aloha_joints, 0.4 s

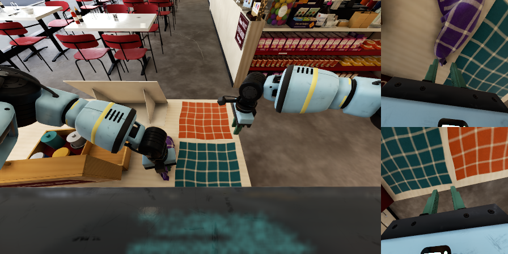R joints 101 38 -105 97 89 -75 -30, 474 -194 152, -1 1 -100, 100 -3 -1, 30. L joints 103 25 -125 118 -107 59 -73, 330 109 66, 1 0 -100, 17 -99 0, 30. Torso joints 503. Base. Head 0 52. Camera 108 0 622, 62 0 -78, 0 -100 0
[1.797, 0.433, -2.184, 2.057, -1.866, 1.036, -1.272, 0.27, 1.768, 0.665, -1.834, 1.688, 1.560, -1.306, -0.524, 0.28, 0.503, 0.000, 0.000, 0.000, -0.002, 0.899]

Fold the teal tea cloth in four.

[1.829, 0.420, -2.121, 2.008, -1.769, 1.071, -1.078, 0.27, 1.699, 0.659, -1.852, 1.637, 1.511, -1.249, -0.557, 0.28, 0.503, 0.000, 0.000, 0.000, -0.004, 0.899]
